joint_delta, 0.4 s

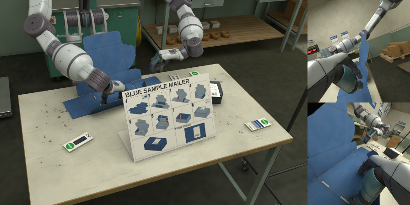R joints 69 16 -59 53 91 -88 -80, 713 -33 24, -19 -4 -98, -34 94 3, 82, tips 24 9 153, 30 110 155, 7 114 153. L joints 36 50 -33 86 121 -75 -75, 557 251 77, -19 -49 -85, -15 87 -47, 7, tips 21 -44 154, 30 -71 154, 6 -72 154. Torso joints 532. Base. Camera 1907 -371 1019, -71 33 -62, 37 93 8

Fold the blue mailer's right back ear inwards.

R470567493641504532484502t497497500i500500500m499498501 L441522508555501539490501t500500500i500500500m500500501 T499 B500500500
